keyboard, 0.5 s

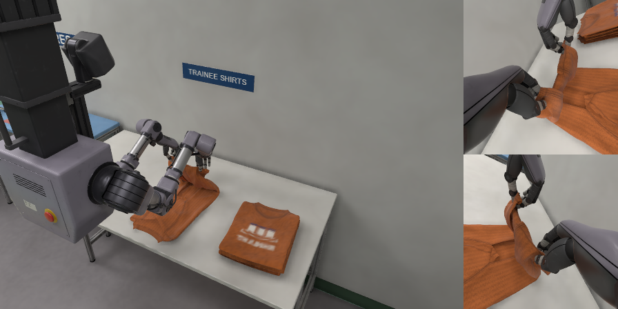R -134 912 1312, 0 100 0, -24 0 97, 0, tips 16 44 122, 22 60 125, 5 59 125, -11 53 122, -30 54 109. L -281 912 1388, 0 100 -1, -93 0 -37, 0, tips 16 -45 121, 22 -60 125, 5 -58 125, -11 -53 122, -30 -55 109. Base. Camera 1900, 1 53 85, 100 -2 0

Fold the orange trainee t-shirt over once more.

R> x1 B -138 3 0.1
